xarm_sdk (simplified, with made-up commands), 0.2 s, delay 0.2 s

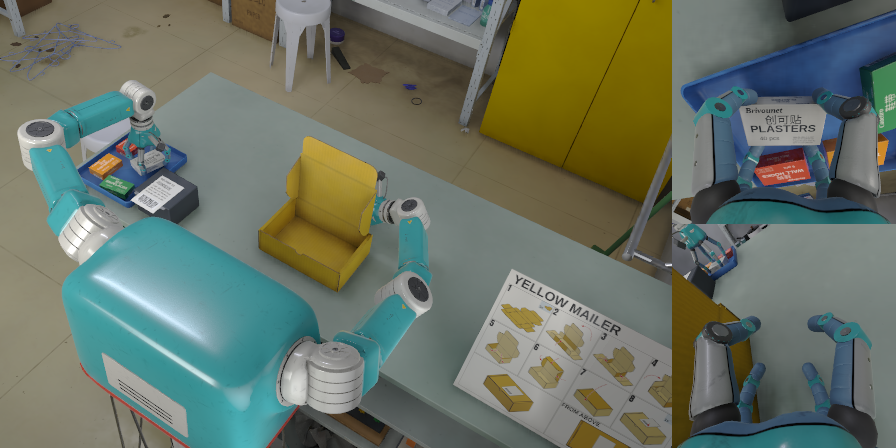R 633 18 852, 9 89 -44, 29 -45 -84, 70, tips 0 -41 123, 42 0 123, 0 41 123, -42 0 123. L 466 565 832, 1 0 -100, -88 -47 -1, 78, tips 0 47 123, 45 0 123, 0 -44 123, -43 0 123. Base. Camera -456 -499 2072, 61 30 -73, 53 -85 9
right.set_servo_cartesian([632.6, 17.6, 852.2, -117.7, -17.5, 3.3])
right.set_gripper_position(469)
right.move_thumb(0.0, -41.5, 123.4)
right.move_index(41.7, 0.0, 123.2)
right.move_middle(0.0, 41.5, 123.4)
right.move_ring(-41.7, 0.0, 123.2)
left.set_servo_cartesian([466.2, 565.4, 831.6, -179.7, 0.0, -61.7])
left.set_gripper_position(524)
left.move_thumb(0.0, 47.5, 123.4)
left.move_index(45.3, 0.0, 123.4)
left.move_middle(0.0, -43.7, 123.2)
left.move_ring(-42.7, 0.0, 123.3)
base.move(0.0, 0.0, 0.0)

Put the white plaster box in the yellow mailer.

right.set_servo_cartesian([632.4, 17.4, 852.3, -117.7, -17.5, 3.3])
right.set_gripper_position(467)
right.move_thumb(0.0, -41.4, 123.2)
right.move_index(41.9, 0.0, 123.1)
right.move_middle(0.0, 41.6, 123.3)
right.move_ring(-41.9, 0.0, 123.1)
left.set_servo_cartesian([464.7, 548.3, 907.3, -179.7, 0.0, -61.2])
left.set_gripper_position(422)
left.move_thumb(0.0, 42.9, 123.3)
left.move_index(31.8, 3.0, 121.4)
left.move_middle(2.0, -32.1, 122.1)
left.move_ring(-34.2, 3.0, 121.8)
base.move(-0.1, 0.0, 0.0)
